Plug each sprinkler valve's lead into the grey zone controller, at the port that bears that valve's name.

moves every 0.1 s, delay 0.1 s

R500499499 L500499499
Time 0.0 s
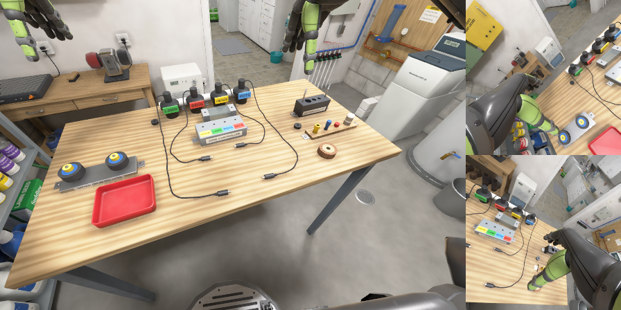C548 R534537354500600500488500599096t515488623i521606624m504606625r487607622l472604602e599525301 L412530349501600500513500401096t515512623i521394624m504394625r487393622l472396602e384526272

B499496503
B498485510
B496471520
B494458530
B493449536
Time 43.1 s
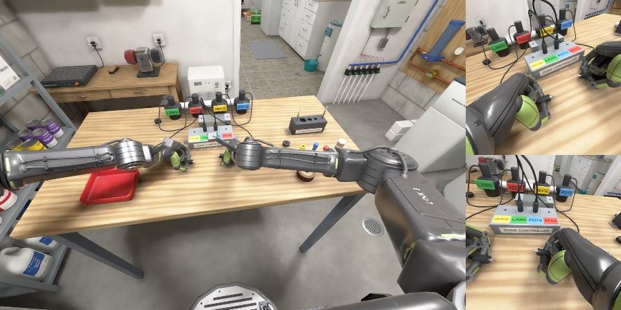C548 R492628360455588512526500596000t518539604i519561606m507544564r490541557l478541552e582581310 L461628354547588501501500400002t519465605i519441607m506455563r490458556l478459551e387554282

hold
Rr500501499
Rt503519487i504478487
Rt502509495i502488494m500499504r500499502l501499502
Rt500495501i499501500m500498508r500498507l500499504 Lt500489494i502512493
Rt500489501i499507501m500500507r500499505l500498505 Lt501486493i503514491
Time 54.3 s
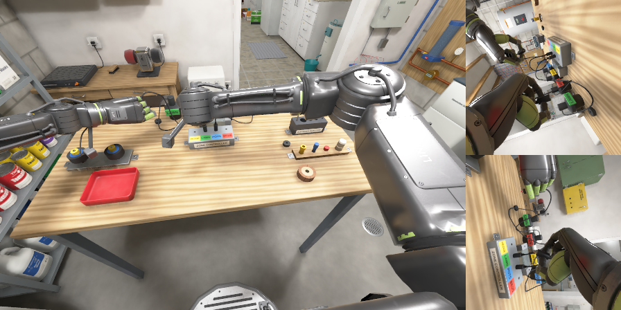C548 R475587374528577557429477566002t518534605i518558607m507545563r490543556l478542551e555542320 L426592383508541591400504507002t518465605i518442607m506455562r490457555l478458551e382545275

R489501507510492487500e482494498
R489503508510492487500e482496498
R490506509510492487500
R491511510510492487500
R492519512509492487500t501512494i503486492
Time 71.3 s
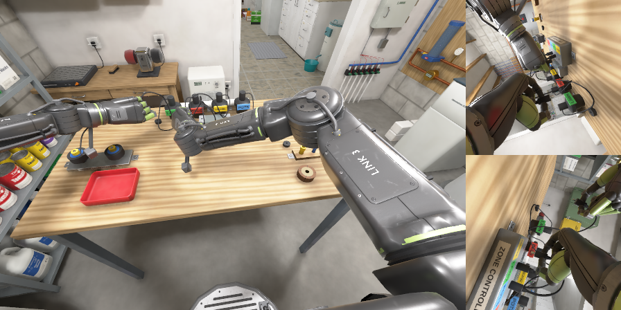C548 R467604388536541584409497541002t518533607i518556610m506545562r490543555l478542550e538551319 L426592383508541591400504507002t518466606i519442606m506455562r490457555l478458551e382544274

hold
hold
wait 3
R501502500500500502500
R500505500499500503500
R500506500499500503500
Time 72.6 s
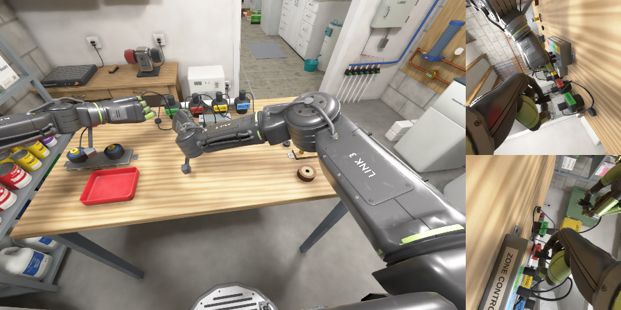C548 R466608389534543583409493541002t518533607i518556610m506545562r490544556l478542551e538555319 L426592383508541591400504508002t518466606i519442606m506455562r490457555l478458551e382545274

R503504499502500504500
R503506498502500506500t500513493i504482488l500499500
R502508498502500506500t501516491i504480485
R502510497502500506500t502518489i505478483
R502511498502500506500t504520488i506476481
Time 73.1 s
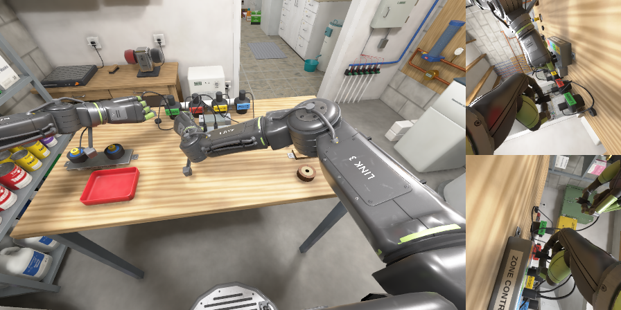C548 R466610389531543585410485540002t516533606i518556610m506545562r490544556l478542551e540558320 L426592383508541591400504508002t518466606i519442606m506455562r490457555l478458551e382545275

R502512497502500507500t505523484i506474479
R502513497502500507500t506525483i507472477e501512498
R501514497502499506500t506525483
R500513498
R501510498
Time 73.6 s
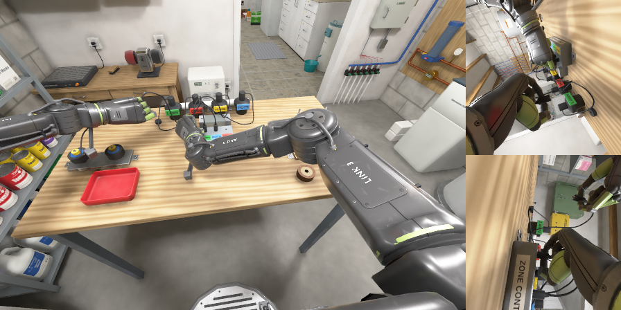C547 R466613389526541587412472539001t514535606i518557609m506545562r490544556l478542550e541564320 L425592384508541591400504508002t518466606i519442606m506455562r490457555l478458551e382545276

R501506498497500496500
R501502498496500492500
R501499499496500491500
R501497498496500492500
R502497498498500495500
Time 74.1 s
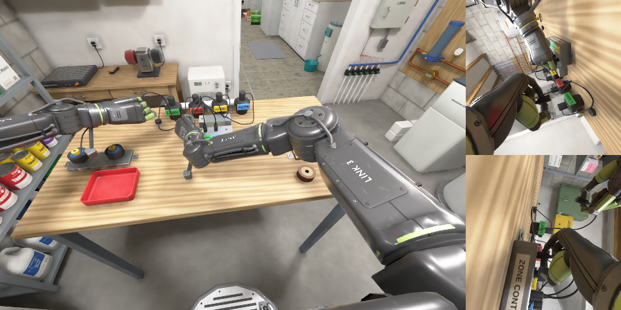C548 R466612389529542586411480540001t514535606i518557609m506545562r490544556l478542550e540561319 L426593383508541591400504508002t518466606i519442606m506455562r490457555l478458551e382545275

hold
Rt505523483i507472478
Rt505524483
Rt505525482i507471476
hold
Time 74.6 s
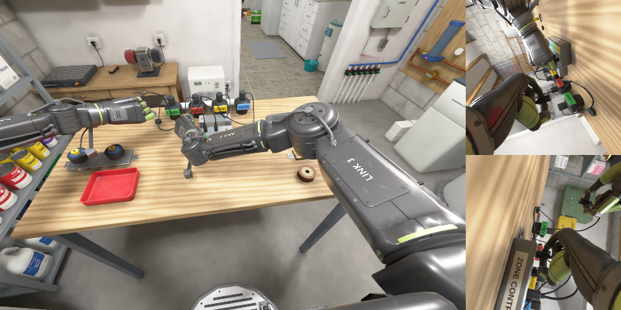C548 R466612388531543585410485541001t516535606i518557609m506545562r490544556l478542550e540560319 L426593383508541591400504508002t518466606i519442606m506455562r490457555l478458551e382545274

hold
Rt504523485i506474480m500500501r500499501l500500501
R501498498t503512493i503487490m500499505r500499502
Rt502497499i500505497m500498510r501496506l501498505
Rt501491501i499511498m500500508r500498509l501498508
Rt501490502i499512499m500500506
Rt500492501i499509500r500500505 Lt501491495i502509495
Rt500498499i499503500m500500503r500500503
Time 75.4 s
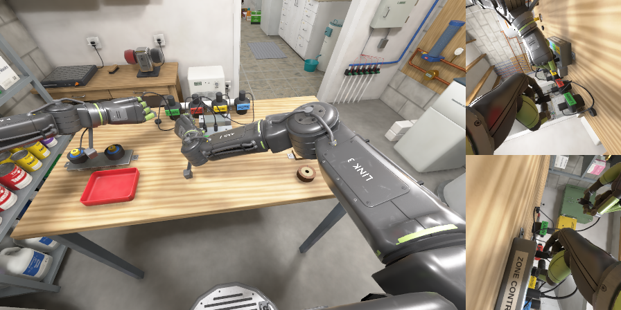C548 R466612388531543585410485541013t517527607i518566607m506544572r490540564l478539558e540560319 L426593383508541591400504507002t518466606i519442606m506455562r490457555l478458551e382545274

Ri500499500m500500502
Rr500500502
Rt500501500
R499497493499500500500
R496495483497499501500
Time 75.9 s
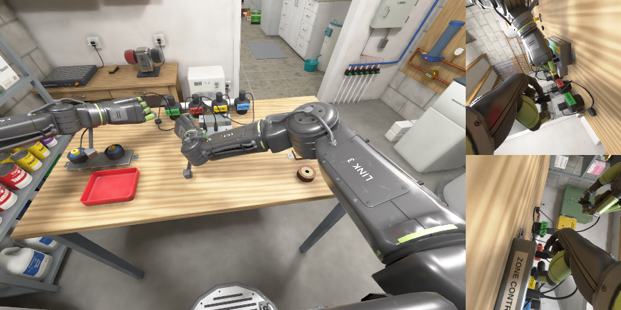C548 R466612388531543585410485541016t517525606i517568608m506544574r490540567l478540559e540560319 L426593383508541591400504508002t518466605i520442607m506455562r490457555l478458551e382545275

R492490472496497501500r500500499e502488501
R490485463494495501500e503482502
R498480465494491501500
R515477475496487500500r500500499
R532476489498486499500 L509496499501498500500
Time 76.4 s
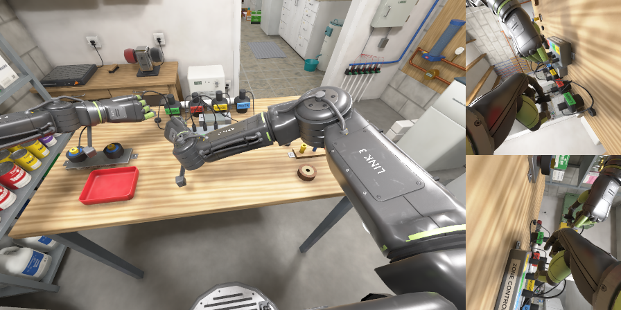C548 R462605374523550583407487534015t517526606i517568608m506544574r490540567l478540559e544551320 L426591383508541591400504507002t518466605i520442607m506455562r490457555l478458551e382544274

R544480501500486499500e557480498 L521495498501494500500
R549483508501488499500e559483493 L534493497500490500500
R550485511502489499500e558488488 L545490497500486500500
R550490513502489498500e555493484 L551492496500484500500t502490494i501511494
R549488515503489499500e549496482 L553489496501484500500
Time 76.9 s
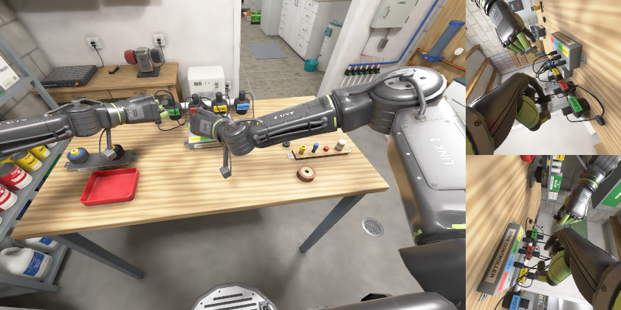C548 R483596374503550587401489510015t517526606i517568608m506544574r490540566l478540559e574542318 L438590383496541591400504493002t518466605i520442607m506455562r490457555l478458551e383545276

R548490518503489499500e546500480 L554491497501483500500t502491495i501509495
R548493520503489498500 L554492499500483500500t501491496
R547495522503489498500 L554493502500483500500t500490495i501510494
R546497523503488499500 L554495503501482500500t500491496i501509495
R544499524503488499500 L553501505501482500500t501490495i502510495
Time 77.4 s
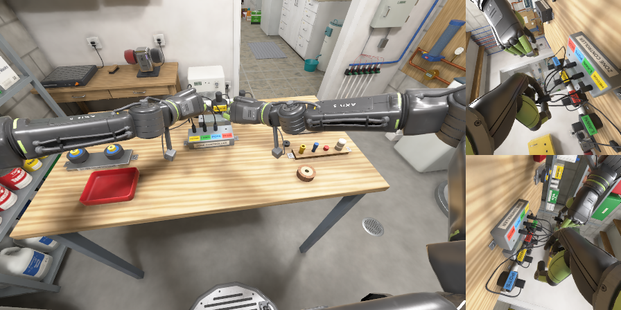C548 R508592384486545588401492489015t517526606i517568608m506544574r490540566l478540559e597543307 L466586382468541585407504463002t519465605i519442607m506455562r490457555l478458551e398549292

R543500524503488498500 L550509508501483500500t501487493i502513493e567511531
R537500522503489498500e505512497 L540519510500485500500t501485492i502515491e562514522
R528501518502491499500e499515501 L526529512500489500500t502482490i500517488e549521512
R516500511501493499500 L512533511501493500500t504480488i497518487e532524505
L502528508501497500500t505478486i502521484e519520502
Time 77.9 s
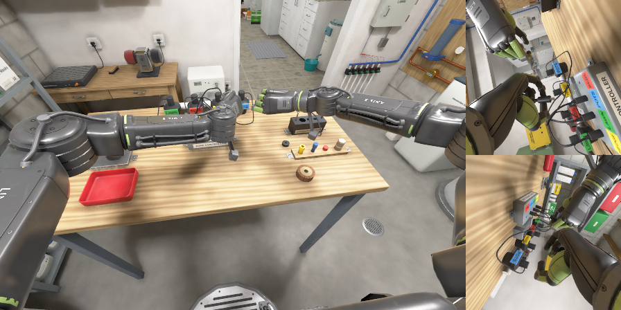C548 R528592396469541586405495468015t517526606i517568608m506544574r490540566l478540559e603553302 L488594387445541573421503438001t517465605i521442607m506455562r490457555l478458551e429556305

L497519505t504480488i504519487e508514500
R498498498 L496512502t502484491i503516490m500499499l500499499e504509500
L498507500t501489494i502513493m500499498r500499499e502503500
Lt501492496i502509495m500499499e502503500
Li500510494
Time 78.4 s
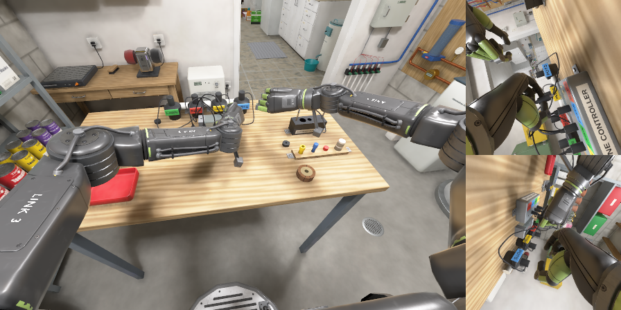C548 R531592398467541585406496466015t517526606i517568608m506544574r490540566l478540559e604554302 L489605390443540571423503436002t519465605i520442607m506454561r490457555l478457550e434562306

Lm500501501l500501501
hold
Lt500492496m500501501r500501501
hold
hold
hold
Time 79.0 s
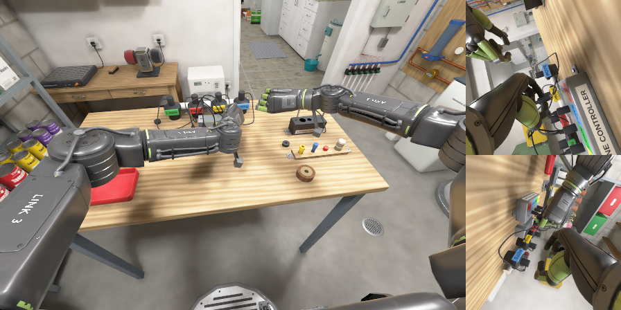C548 R531593398467541585406496466015t517526606i517568608m506544574r490540566l478540559e603554302 L489605390443540571423503436002t520465605i518441607m506455562r490457555l477458551e434563305

hold
R497498498 L497498499
hold
R498499498501500500500
hold
hold
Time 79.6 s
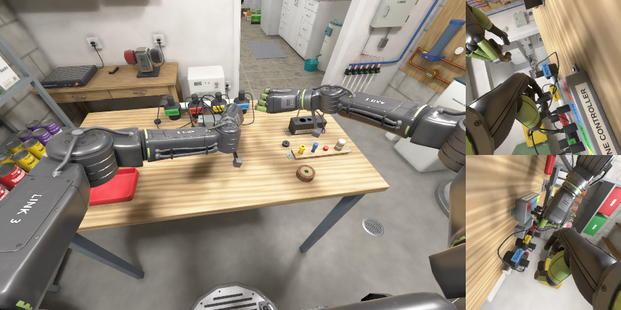C548 R530593397467540585406496466015t517526606i517568608m506544574r490540566l478540559e603554302 L488605390443541571423503436002t520465605i518441607m506455562r490457556l477458551e433563305

R499498499 L500501500499499501500
R499498499 L500503501498500502500
L500506503498500504500
L499506504497500505500
L500505503497501504500
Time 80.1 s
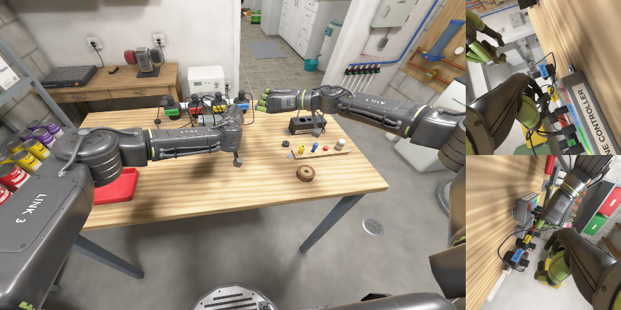C548 R530593397467540585406496466015t517526606i517568608m506544574r490540566l478540559e603554302 L489607391441540570423498436002t520465605i518441607m506455562r490457556l477458551e435563306

L500503502498501503500
L499502500
hold
hold
Lt499492497m500500501l501500500
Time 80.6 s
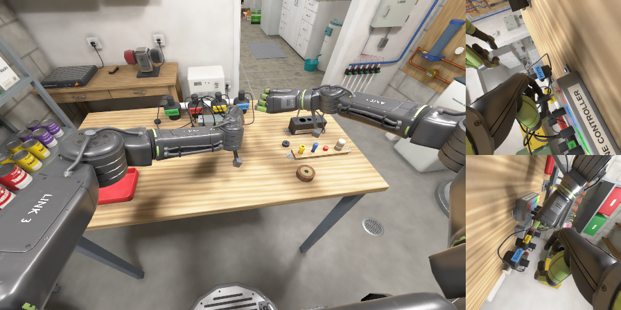C548 R530593397467540585406496466015t517526606i517568608m506544574r490540566l478540559e603554302 L489609392440540569423494437002t520465605i518441607m506455562r490457556l477458551e438564306

hold
hold
hold
L499500499
L499501499
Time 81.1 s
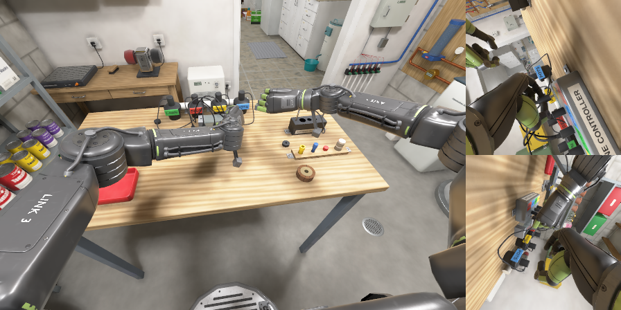C548 R530593397467540585406496466015t517526606i517568608m506544574r490540566l478540559e603554302 L489609392440540569423494437002t518466605i518442607m506455563r490457556l478458551e437564306

L499502499
L499503499
L499503499501500499500
L499503498501500498500
L499504497502500497500
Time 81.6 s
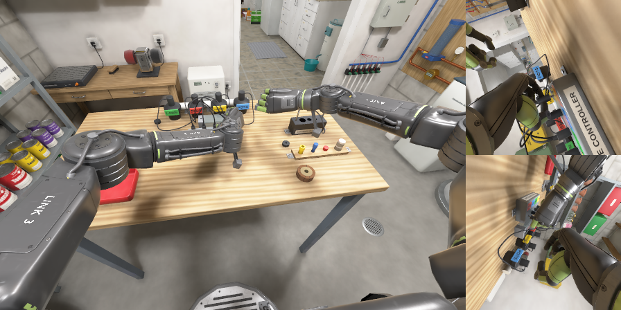C548 R530593397467540585406496466015t517526606i517568608m506544574r490540566l478540559e603554302 L489611393440540570423495437002t518466605i518442607m506455563r490457556l478458551e438565305

L500505496504500495500
L499507496504500494500t502489495i503513492
L498509497504500494500t502487493i503515490
L498511497504500495500t503484491i504517488
L499512497504500495500t503482490i504519487e500511498
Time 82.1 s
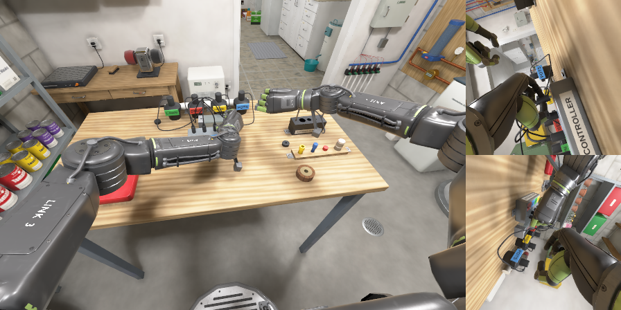C548 R530593398467540585406496466015t517526606i517568608m506544574r490540566l478540559e603554303 L489613392444539572423507436002t517465605i519442606m506455563r490457556l478458551e436569305

L499513497504501495500t504480489i504521485e499510498
L499514497503501495500t505479488i505521484
L499513497501500497500t506477486i505523484
Li505523485
L498505498497500504500
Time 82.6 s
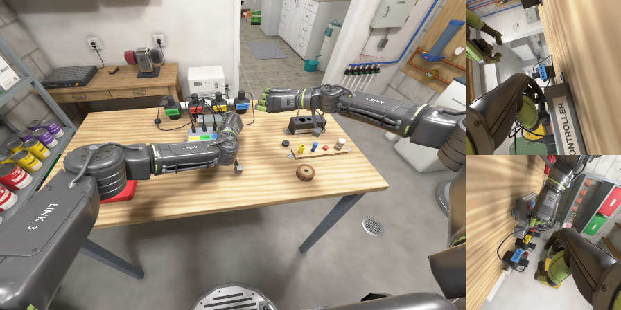C548 R530592398467540585406496466015t517526606i517568608m506544574r490540566l478540559e603554303 L489614393447539575424517437000t514463603i519442606m506455563r490457556l478458551e435572305

L498501498494500507500
L498498498493500508500
L498496499494500507500
L498496499497500505500
hold
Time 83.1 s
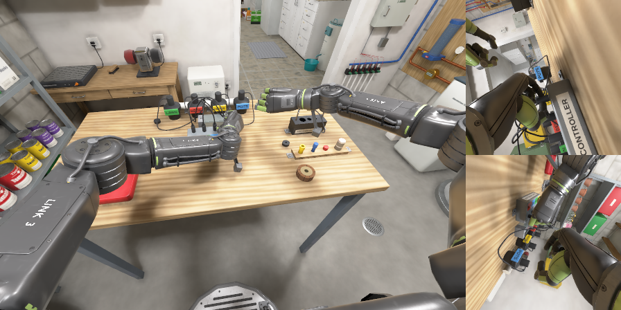C548 R530592398467540585406496466015t517526606i517568608m506544574r490540566l478540559e603554302 L489613392443540571423503437001t517464605i518442607m506455563r490457556l478458551e436568305

hold
hold
hold
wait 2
Rt498491501i499509500 Lt501488493i502513493
R499498498 Lt499500500i500501500
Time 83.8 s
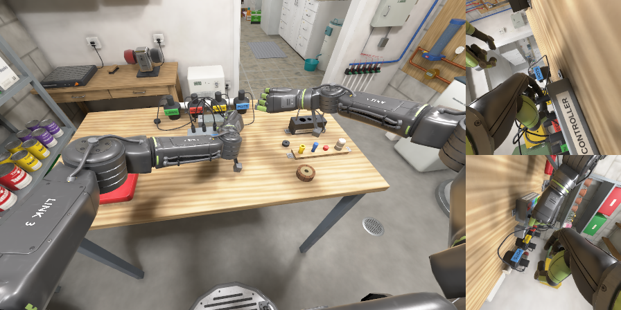C548 R530592397467540585406496466015t517526606i517568608m506544574r490540566l478540559e603554302 L489613392442540571423502437001t517464605i519441607m506455563r490457556l478458551e436568305

Rt499493500i499507500 L498498498t499502500i498499500
Lt499504501i494497499
Lt499511500i498492499m500501503r500501502l500501501
Rt500499500 L499498499t498518501i496482499m500501507r500503503l501503503
Lt498514502i496483500m500502507r500502506l501502505
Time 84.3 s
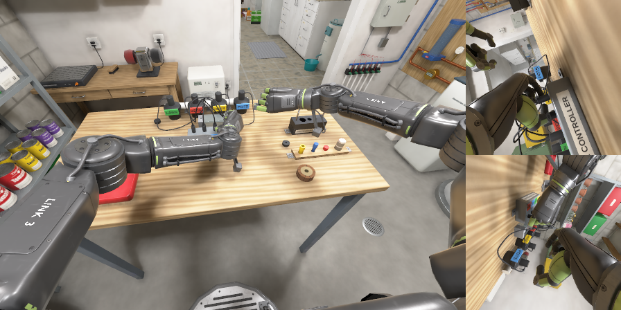C548 R530592397467540585406496466028t516518607i516577608m506544574r490540566l478540559e603554302 L488613392442539571423502436012t517472606i518435607m506456564r490458557l478459551e436568305

Lt500508501i498491500m500500506r500501504
Lt500502500i500499500m500500505r500500503l500500502
Lr500500502l500500502
Lr500500502
Lm500500502r500500502
L503498495499500499500r500500502l501500502
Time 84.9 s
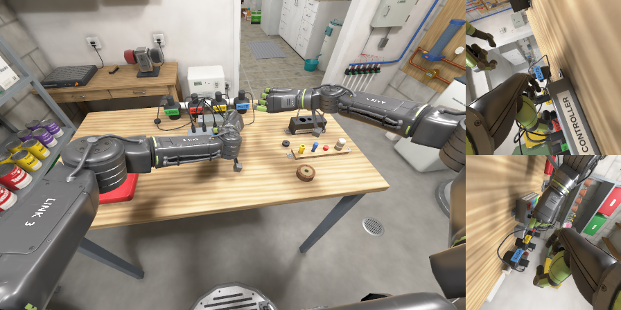C548 R530592397467540585406496466028t516517607i516577608m506544574r490540566l478540559e603554302 L489613392442540571423502436028t516483607i516423607m506457573r490459563l478461557e436567305

R499498498 L509496486498500498500m500499502r500500502
R500496491 L516491477496500497500r500500502
R502492480 L522486470494500495500l500500501e504490502
R504488469 L515480467495502495500m500500499e496487502
R505485460 L497475467496505497500e476483499
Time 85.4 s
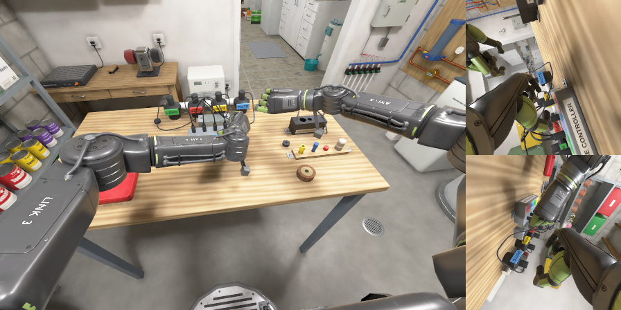C548 R530591393467540585406496466028t516517607i516577608m506544574r490540566l478540559e607553300 L496610383444547569423502436029t516483607i516423607m506456575r490459565l479461559e437565305

R505485459 L477474471498508498500
R503487465 L464476475501510499500
R501492476 L458479478502511500500
R500496489 L456480481503512501500
L456481481503512502500e445483471
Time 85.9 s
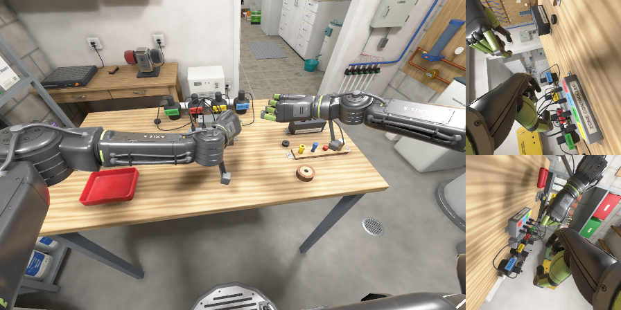C548 R533585376468540586406496466028t516517607i516577608m506544574r490540566l478540559e617547288 L485598369457549576414504449028t516483607i516423607m506456574r490459566l479461559e413557301

L455481481503511502500
L456481482503511502500
L457482482503511502500
L461484484503510501500
L469487488503508501500
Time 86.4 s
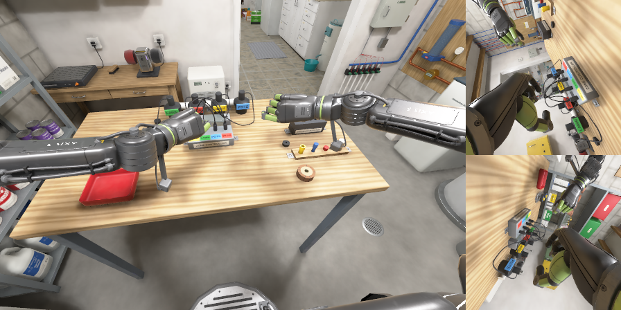C548 R533585375467540585406496466028t516517607i516577608m506544574r490540566l478540559e618547287 L463588359474543586405503469028t516483607i516423607m506456574r490459566l479461559e385550281

L480492492502505501500
L491496497
L498499499
hold
hold
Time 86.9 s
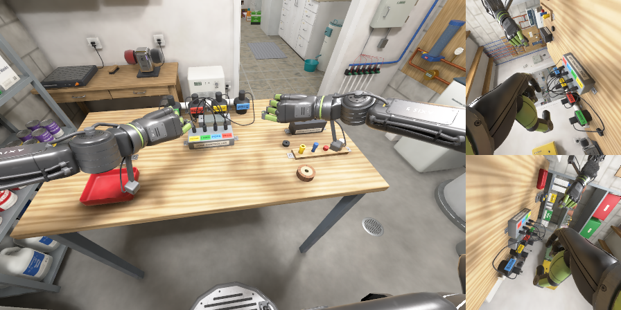C548 R533585376467540585406496466028t516517607i516577608m506544574r490540566l478540559e618547288 L455584356481540590403503478028t516483607i516423607m506456574r490459566l479461559e377548270

hold
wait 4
R500499499 L500499500
hold
hold
R500499499
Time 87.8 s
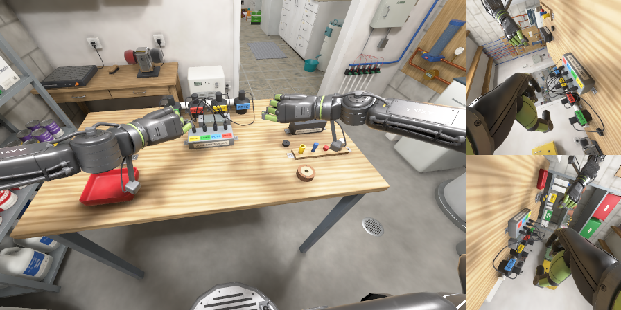C548 R533585376467540585406496466028t516517607i516577608m506544574r490540566l478540559e618547288 L455584356480540589403503477028t516483607i516423607m506456574r490459566l479461559e377548270

hold
hold
hold
hold
hold
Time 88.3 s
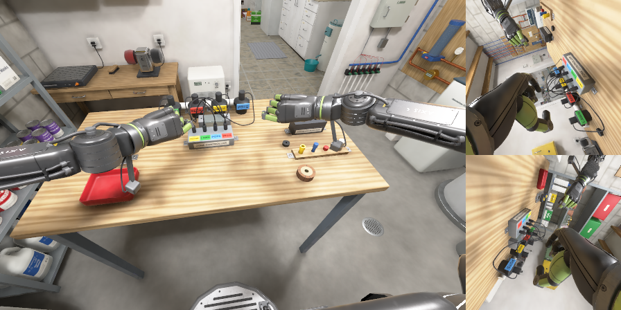C548 R533585376467540585406496466028t516517607i516577608m506544574r490540566l478540559e618547288 L455584356480540589403503477028t516483607i516423607m506456574r490459566l479461559e377548270

hold
hold
hold
hold
hold
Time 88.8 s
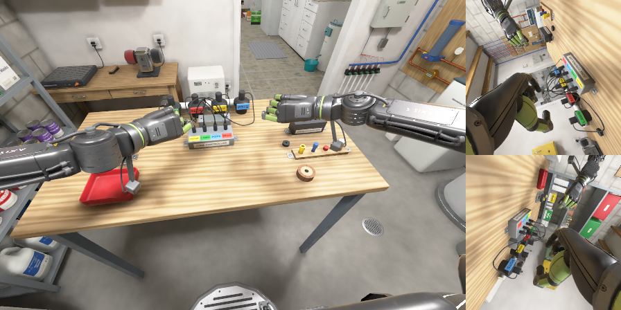C548 R533585376467540585406496466028t516517607i516577608m506544574r490540566l478540559e618547288 L455584356480540589403503477028t516483607i516423607m506456574r490459566l479461559e377548270

done
